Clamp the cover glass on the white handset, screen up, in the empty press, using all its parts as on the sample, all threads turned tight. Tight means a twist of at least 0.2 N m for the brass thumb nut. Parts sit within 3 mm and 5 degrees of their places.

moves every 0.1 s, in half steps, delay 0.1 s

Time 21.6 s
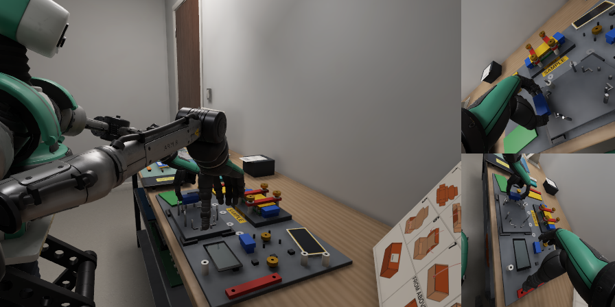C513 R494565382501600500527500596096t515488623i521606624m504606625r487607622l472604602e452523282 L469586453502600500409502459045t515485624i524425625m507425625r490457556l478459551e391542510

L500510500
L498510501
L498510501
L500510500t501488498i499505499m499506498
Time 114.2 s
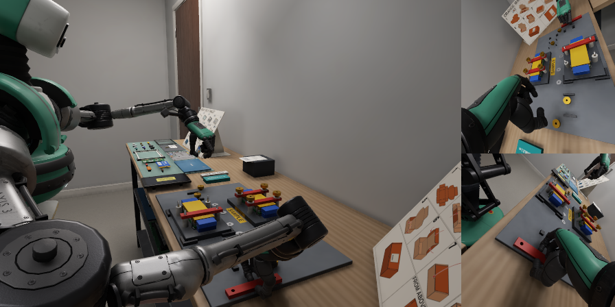C513 R514602367500600500458500591007t518531606i518562608m506544564r491541557l479541552e463543296 L475566494501600498419502558015t518474607i517433608m506456574r490460566l479461559e373530517

hold
L500500500
Rr500502499
hold
R500500500
R500496500
R500494500
R498478504
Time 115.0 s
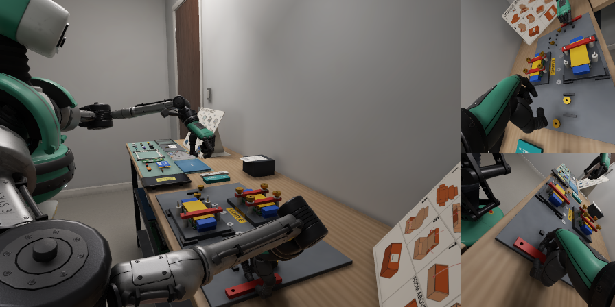C513 R514601367499600500458500591007t518531606i518562608m506545563r490543556l478541551e463543296 L475566494501600498419502558015t518474607i517433608m506456574r490460566l479461559e373530517

R493454509
R482442529
R467446559e511490507
R456460584e518500519
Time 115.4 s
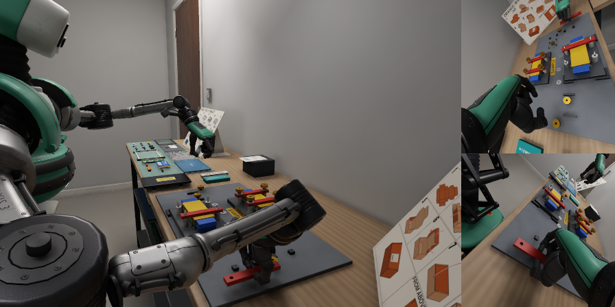C513 R511592372500600500458500591007t518531606i518562608m506545563r490543556l478541551e464541296 L475566494501600498419502558015t518474607i517433608m506456574r490460566l479461559e373530517

R451474594e520510530
R450484597e522518538
R450486597
R449488595
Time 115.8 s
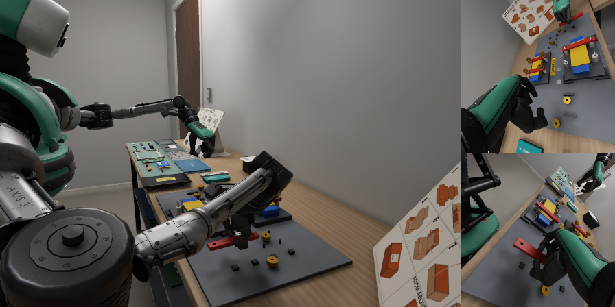C513 R501587392500600500458500591007t518531606i518562608m506545563r490543556l478541551e469544304 L475566494501600498419502558015t518474607i517433608m506456574r490460566l479461559e374530517

R449486595
R449486595
R450486597
R450486597
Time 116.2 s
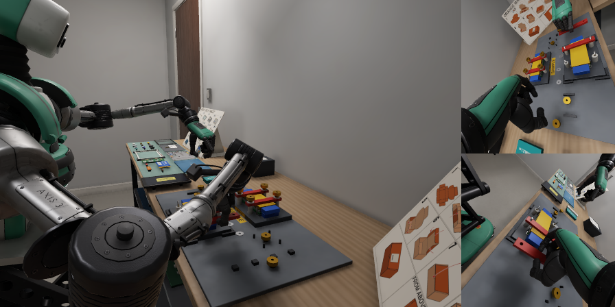C513 R491585412500600500458500591007t518531606i518562608m506545563r490543556l478541551e474548317 L475566494501600498419502558015t518474607i517433608m506456574r490460566l479461559e374530517

R451486594e523506575
R451486594e519502577
R451486594
R453496586
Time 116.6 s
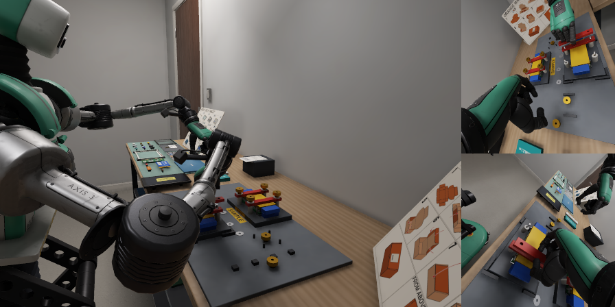C513 R480582433500600500458500591007t518531606i518562608m506545563r490543556l478541551e478550334 L475566494501600498419502558015t518474607i517433608m506456574r490460566l479461559e374530517

R463512568
R477518544
R491510519
hold
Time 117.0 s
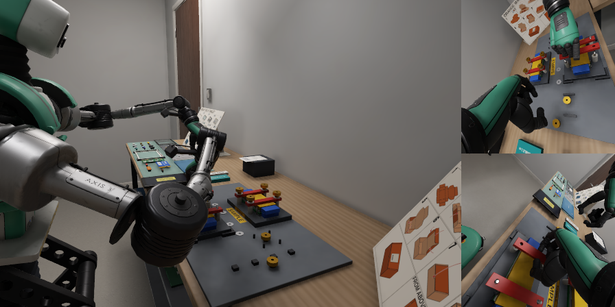C513 R474584445500600500458500591007t518531606i518562608m506545563r490543556l478541551e478551343 L475566494501600498419502558015t518474607i517433608m506456574r490460566l479461559e373530517

hold
hold
hold
hold
R499502498
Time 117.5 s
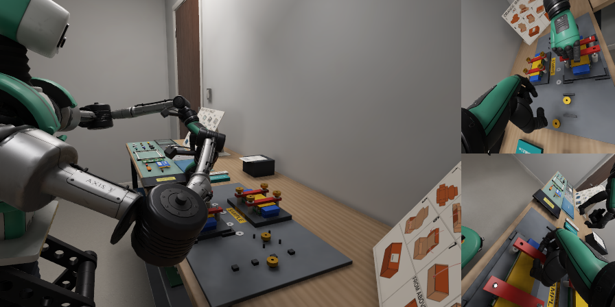C513 R474584445500600500458500591007t518531606i518562608m506545563r490543556l478541551e478551343 L475566494501600498419502558015t518474607i517433608m506456574r490460566l479461559e373530517

R501506497501500502500
R501510497
R500510500
R500510500
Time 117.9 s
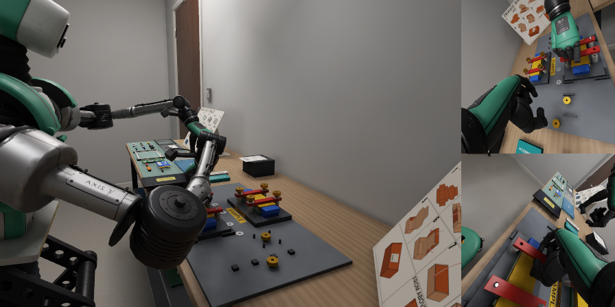C513 R474586445499600501458499591007t518531606i518562608m506545563r490543556l478541551e477552343 L475566494501600498419502558015t518474607i517433608m506456574r490460566l479461559e373530517

R500510500
R499510498
R499508498
R500508500
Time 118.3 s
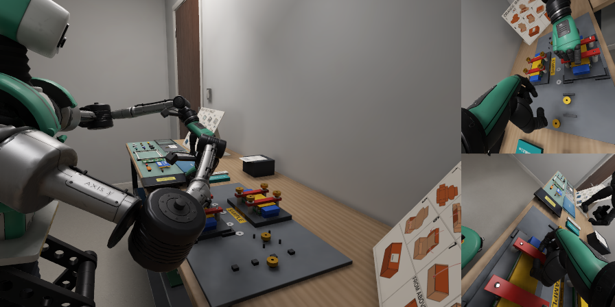C513 R474588445499600501458499591007t518531606i518562608m506545563r490543556l478541551e477553342 L475566494501600498419502558015t518474607i517433608m506456574r490460566l479461559e373530517

R500508500
R500512500
R500510500
hold
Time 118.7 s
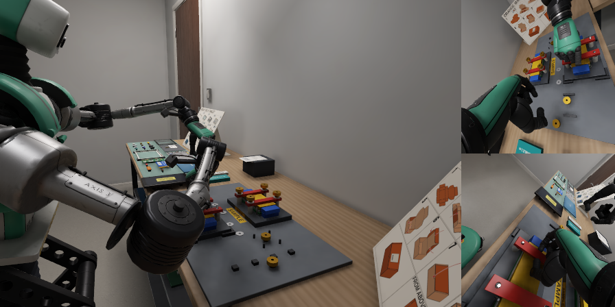C513 R474590445499600500458499591007t518531606i518562608m506545563r490543556l478541551e476554342 L475566494501600498419502558015t518474607i517433608m506456574r490460566l479461559e373530517

hold
hold
Rt500502499i501497499
R500500500t501500500i500499500
Rt500499500i500501500
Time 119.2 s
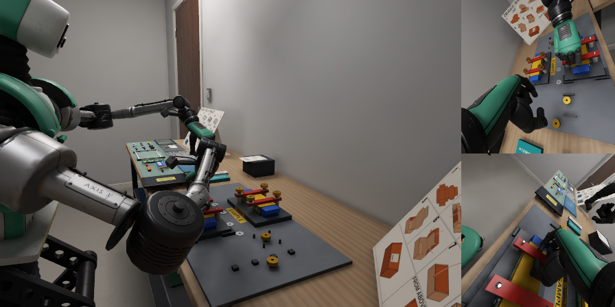C513 R474590445499600501458499591007t518531606i518562608m506545563r490543556l478541551e476554342 L475566494501600498419502558015t518474607i517433608m506456574r490460566l479461559e373530517

Rt500498500i500502499
Rt500497501i500502500
Rt499496501i499503500
Rt499497500i499503500m500500501r500499501l500500501
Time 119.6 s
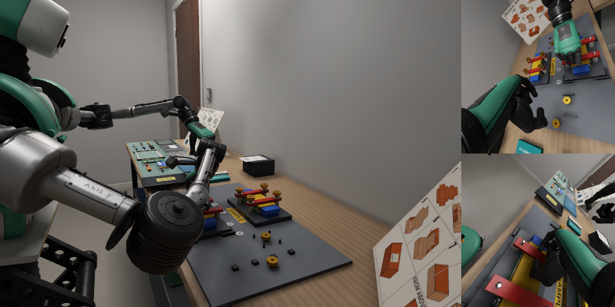C513 R474590445499600501458499591011t518528607i518564608m506545563r490543556l478541551e476554342 L475566494501600498419502558015t518474607i517433608m506456574r490460566l479461559e373530517

Rm500499502r500499502
Rt500499499
Rm500499505r500498503l501498503
R499480498m500500506r500497504l500499503
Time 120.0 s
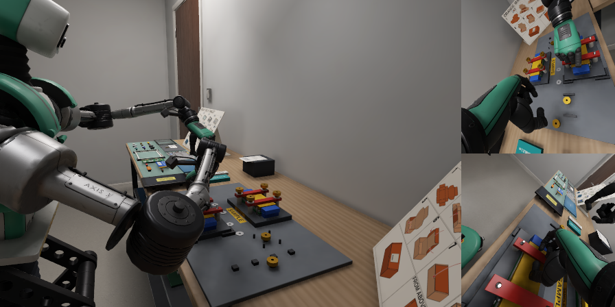C513 R474590445499600501458499591014t517526606i517567608m506544565r490542558l478541552e476554342 L475566494501600498419502558015t518474607i517433608m506456574r490460566l479461559e373530517

R502448496m500500506r500499506l501497504
R521430485500506500500m500500505r500500505l501498503
R547440466499518503500l501499503
R567468449499528505500m500500502r500500502
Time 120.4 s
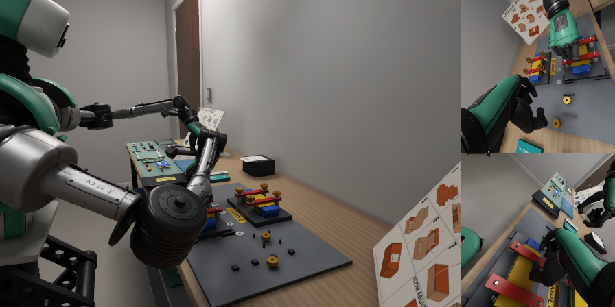C513 R477580443499600501461499592014t518526606i517567608m506543572r490540564l479538557e478550340 L475566494501600498419503558015t518474607i517433608m506456574r490460566l479461559e373530517

R577502441500534507500e498490441
R581526441498536508500m500500501r500500501l500500501e492496440
R581534441497536506500
R579542445499536505500l500501501
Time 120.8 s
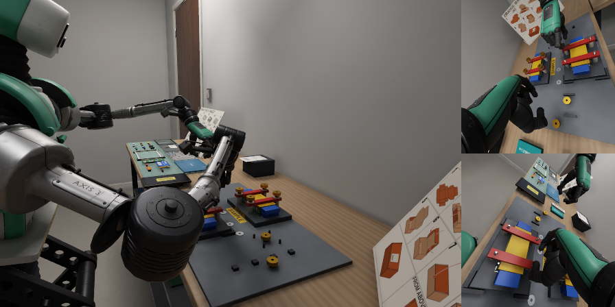C513 R493581431494600500485499599014t518526606i517567608m506543574r490540566l479538559e477549328 L475566494501600498419502558015t518474607i517433608m506456574r490460566l479461559e373530517

R575552447499538505500
R560560456499530505500
R536566474499518503500
R516556488
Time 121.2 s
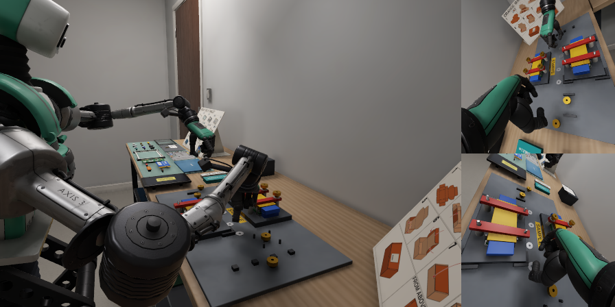C513 R507593421490599501508499600014t518526606i517567608m506543574r490540566l479539559e474552321 L475566494501600498419502558015t518474607i517433608m506456574r490460566l479461559e373530517

R505530497499502498500
R500506500
hold
hold
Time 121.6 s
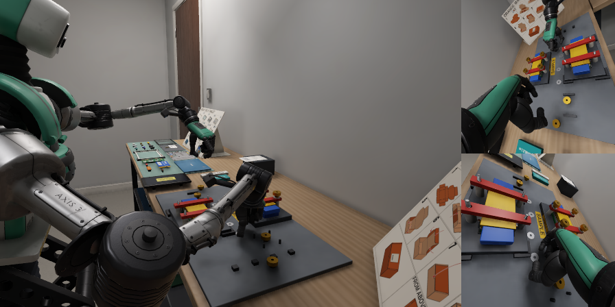C513 R508598420490600501510500600014t518526606i517567608m506543574r490540566l479539559e473553321 L475566494501600498419502558015t518474607i517433608m506456574r490460566l479461559e373530517

hold
R498506501
R498514501
R497516499
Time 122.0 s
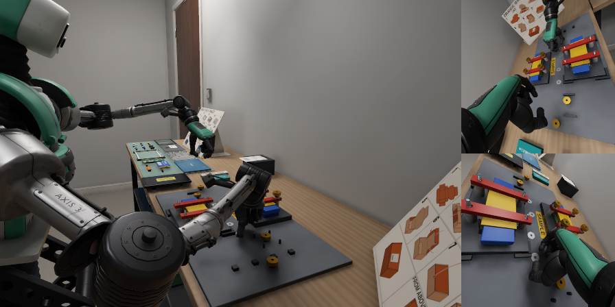C513 R508600420491600501510500600014t518526606i517567608m506543574r490540566l479539559e473553321 L475566494501600498419502558015t518474607i517433608m506456574r490460566l479461559e373530517

R499512498
R500508500
hold
R500500500
